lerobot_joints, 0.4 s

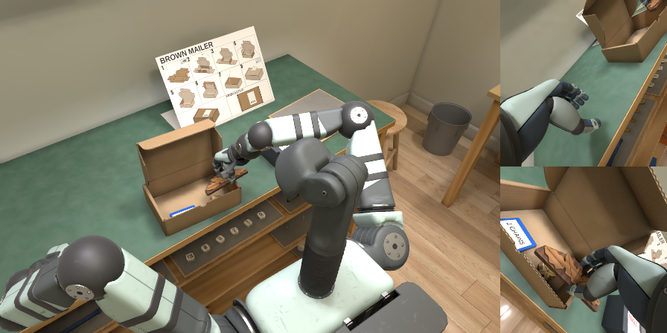R joints 131 23 68 104 65 1 -15, 528 -74 906, -1 0 -100, 99 12 0, 40, tips 12 13 104, 17 66 105, 3 66 105, -11 63 102. L joints 159 21 -49 110 -57 -19 -37, 451 374 911, 12 -26 -96, -93 31 -20, 40, tips 12 -13 104, 17 -66 105, 3 -65 105, -10 -65 103. Torso joints 564. Base. Camera -204 327 1753, 60 -40 -70, -55 -84 1
{"right_j1.pos": 130.5, "right_j2.pos": 23.1, "right_j3.pos": 67.5, "right_j4.pos": 104.3, "right_j5.pos": 64.6, "right_j6.pos": 0.9, "right_j7.pos": -15.4, "right_grip.pos": 49, "right_thumb_x.pos": 12.0, "right_thumb_y.pos": 13.1, "right_thumb_z.pos": 104.4, "right_index_x.pos": 17.1, "right_index_y.pos": 65.5, "right_index_z.pos": 105.3, "right_middle_x.pos": 3.2, "right_middle_y.pos": 65.6, "right_middle_z.pos": 105.0, "right_ring_x.pos": -10.7, "right_ring_y.pos": 63.3, "right_ring_z.pos": 102.0, "left_j1.pos": 159.1, "left_j2.pos": 21.2, "left_j3.pos": -49.2, "left_j4.pos": 109.7, "left_j5.pos": -57.2, "left_j6.pos": -19.5, "left_j7.pos": -36.7, "left_grip.pos": 49, "left_thumb_x.pos": 12.3, "left_thumb_y.pos": -13.1, "left_thumb_z.pos": 104.1, "left_index_x.pos": 17.5, "left_index_y.pos": -65.5, "left_index_z.pos": 105.2, "left_middle_x.pos": 3.1, "left_middle_y.pos": -65.3, "left_middle_z.pos": 105.1, "left_ring_x.pos": -10.4, "left_ring_y.pos": -65.5, "left_ring_z.pos": 102.7, "t1.pos": 563.9, "forward.pos": 0.0, "left.pos": 0.0, "turn_left.pos": 0.0}

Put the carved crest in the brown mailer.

{"right_j1.pos": 123.8, "right_j2.pos": 5.2, "right_j3.pos": 65.6, "right_j4.pos": 84.7, "right_j5.pos": 65.3, "right_j6.pos": 0.8, "right_j7.pos": -9.5, "right_grip.pos": 31, "right_thumb_x.pos": 13.7, "right_thumb_y.pos": 47.2, "right_thumb_z.pos": 93.5, "right_index_x.pos": 16.6, "right_index_y.pos": 45.9, "right_index_z.pos": 100.2, "right_middle_x.pos": 3.5, "right_middle_y.pos": 53.8, "right_middle_z.pos": 102.0, "right_ring_x.pos": -10.6, "right_ring_y.pos": 58.9, "right_ring_z.pos": 101.2, "left_j1.pos": 159.3, "left_j2.pos": 21.1, "left_j3.pos": -49.1, "left_j4.pos": 109.6, "left_j5.pos": -57.2, "left_j6.pos": -19.6, "left_j7.pos": -36.5, "left_grip.pos": 49, "left_thumb_x.pos": 12.7, "left_thumb_y.pos": -13.6, "left_thumb_z.pos": 104.0, "left_index_x.pos": 17.5, "left_index_y.pos": -65.5, "left_index_z.pos": 105.2, "left_middle_x.pos": 3.1, "left_middle_y.pos": -65.2, "left_middle_z.pos": 105.1, "left_ring_x.pos": -10.5, "left_ring_y.pos": -65.8, "left_ring_z.pos": 102.6, "t1.pos": 562.8, "forward.pos": 0.0, "left.pos": 0.0, "turn_left.pos": 0.0}
